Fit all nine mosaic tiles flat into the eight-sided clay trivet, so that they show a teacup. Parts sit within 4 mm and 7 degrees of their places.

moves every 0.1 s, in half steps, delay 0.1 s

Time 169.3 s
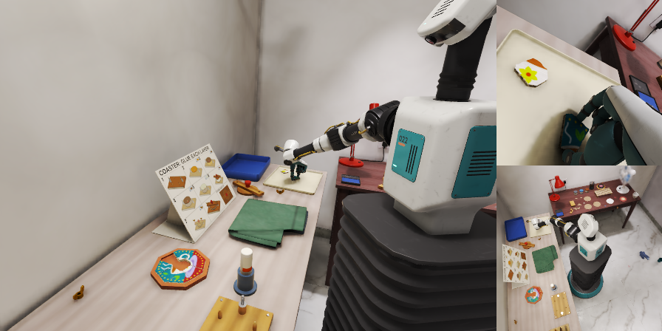C519 R572641604500600500566500575028t515517624i515576625m507544566r490540559l479540554e597562519

R478466469500498490500m500501499r500501498l500501499
R457456452502496483500
R433446443508492481500
R418436447512490483500
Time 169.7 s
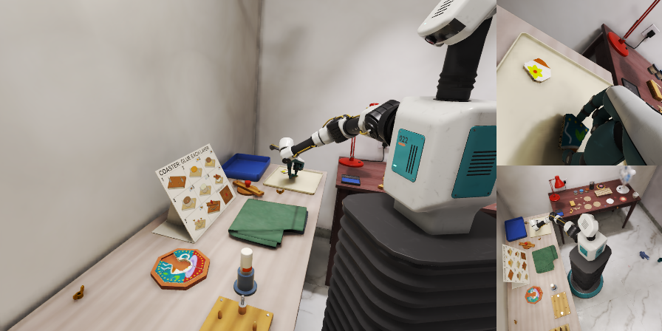C519 R566635598508600501564494577028t515517624i515576625m507545565r490541558l479541553e597553522

R415428460515492490500
R417420471516496498500
R421416480515498503500
R425414485510500510500
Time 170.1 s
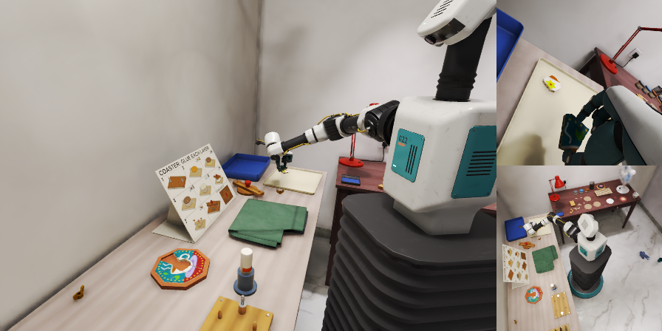C519 R548621592514598513559481578028t515517624i515576625m507545565r490541558l479541552e593551522

R427414488504502515500
R430418491498502517500
R434428491490500520500
R437442488482496522500
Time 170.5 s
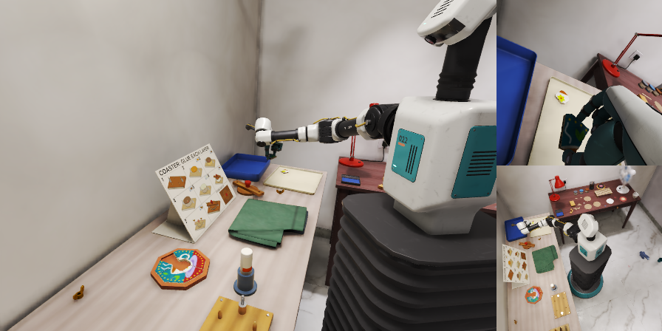C519 R532604590504599514562486577028t515517624i515576625m507545565r490541558l479541552e586556520

R438456482476490521500
R438472472472486519500t501507499i500493499r500501500
R435484462471482518500
R432494452471478515500
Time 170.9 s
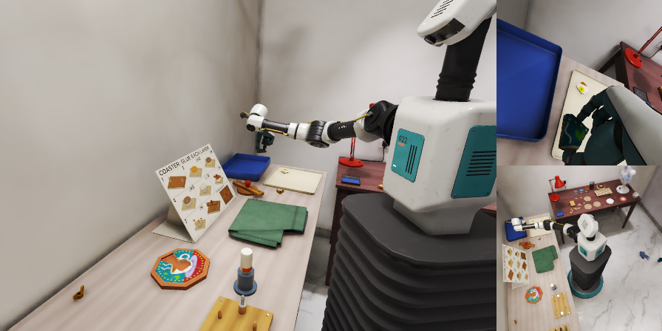C519 R518597586489599496556510582028t515517624i515576625m507545565r490542558l479541552e574558516

R429498441473472511500
R427500430477470506500
R426500421478468504500
R426496415481468502500
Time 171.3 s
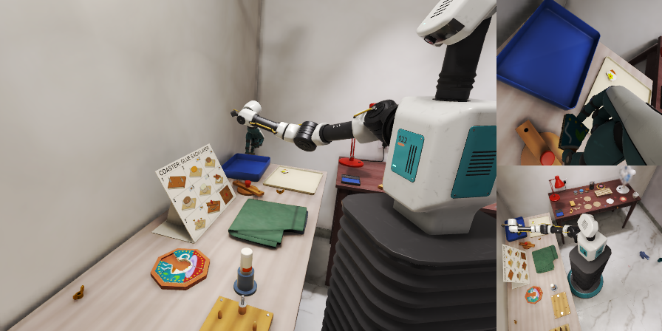C519 R504597576485596477541527587028t515517624i515576625m507545565r490542558l479541552e561559509

R429492413483468498500
R430488407485466497500
R432484406488466497500
R436480405490466497500
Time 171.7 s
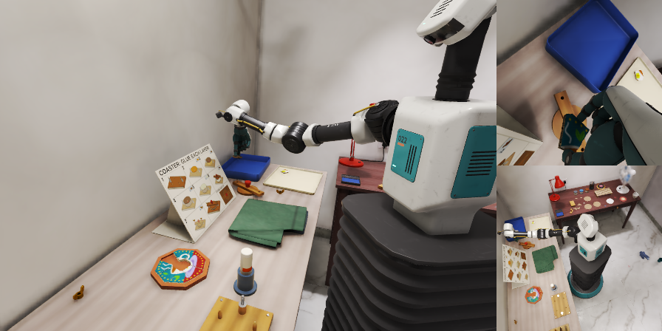C519 R487596555494592461517540590028t515517624i515576625m507545565r490542558l479541552e548559500

R440478404492466496500
R444474402493466495500
R445470401495466494500
R447466399498466494500
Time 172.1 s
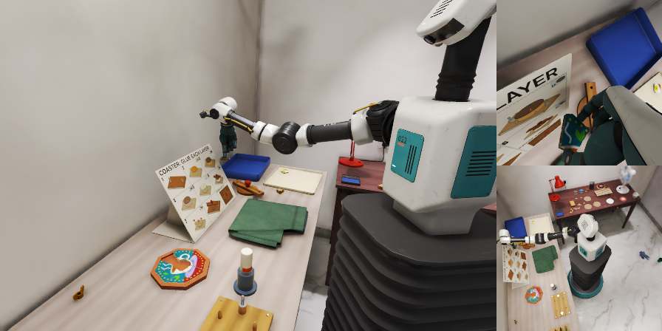C519 R475592538506590456499544590028t515517624i515576625m507545565r490542558l479541552e537557490

R451464399499466496500
R456462398502466496500
R457462396503466495500
R459462395503466495500
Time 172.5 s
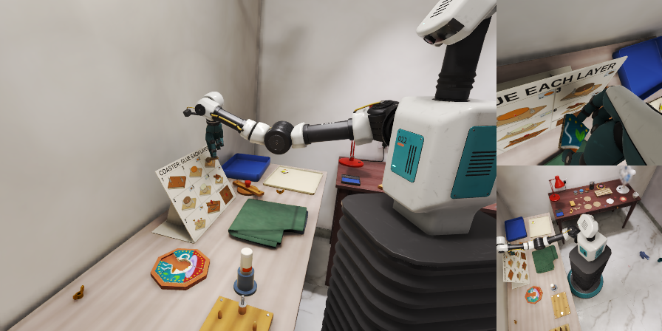C519 R463585515521589460476545586028t515517624i515576625m507545565r490542558l479541552e528554477

R462464393506468495500
R465466390510468497500
R467470389512468499500
R468476388512470499500
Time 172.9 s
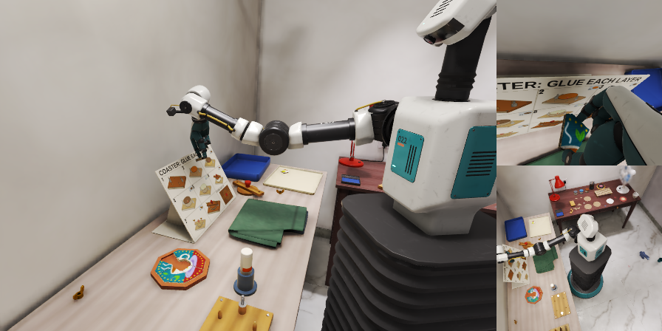C519 R455578494533590472458541581028t515517624i515576625m507545565r490542558l479541552e522550462

R470484387513472500500
R471498385515472503500
R470512387518474506500
R473530391517478509500
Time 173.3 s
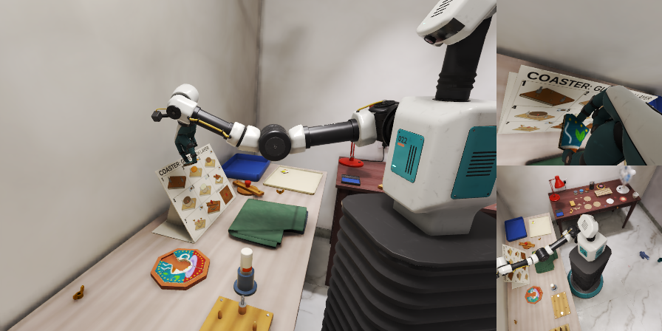C519 R448577471536592488442532574028t515517624i515576625m507545565r490542558l479541552e519550446

R474546399515482513500
R479562408512486516500
R482572415509488518500
R487580421506488518500
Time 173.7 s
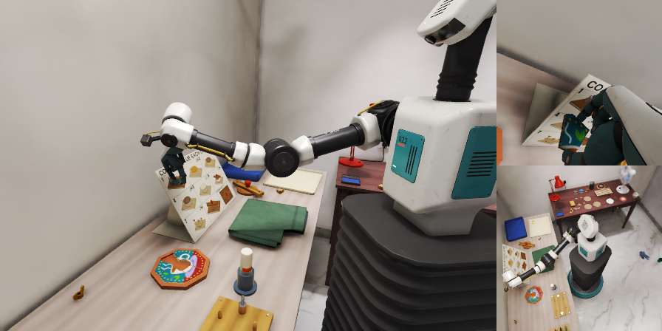C519 R442588451528596502430519569028t515517624i515576625m507545565r490542558l479541552e522558432

R491584426505490519500
R495588432500492520500
R501590436498494520500
R504596441496494518500t499507499
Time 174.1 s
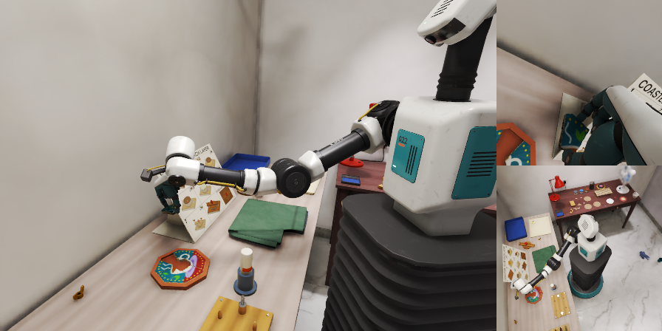C519 R439604439517598506424508565028t515517624i515576625m507545565r490542558l479541552e529569423

R510598444494496518500
R513592452494496515500
R514582459493498513500
R512562473495498509500
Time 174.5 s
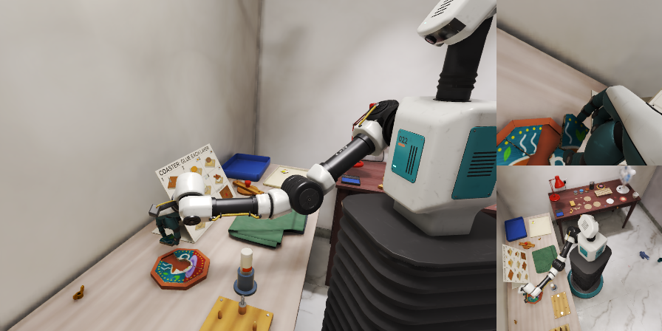C519 R440627426504600503421501562028t514517624i515576625m507545565r490542558l479541552e537580418

R509544485497498505500
R507526492
R503510495
R502500496
